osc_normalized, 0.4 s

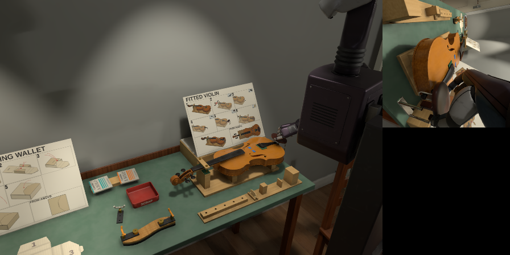R 433 -383 121, 65 -17 -74, 26 97 0, 33, tips 12 8 105, 11 69 105, 5 38 53, -8 36 47, -18 36 42. Base. Camera -254 787 903, 66 -57 -49, -65 -76 -1

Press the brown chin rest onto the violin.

[0.015, 0.071, 0.001, 0.000, 0.018, -0.020, 0.54, 0.000, 0.000, 0.000, 0.000, 0.000, 0.000, 0.000, 0.000, 0.000, 0.000, 0.000, 0.000, 0.000, 0.000, 0.000, 0.000, 0.000, 0.000]
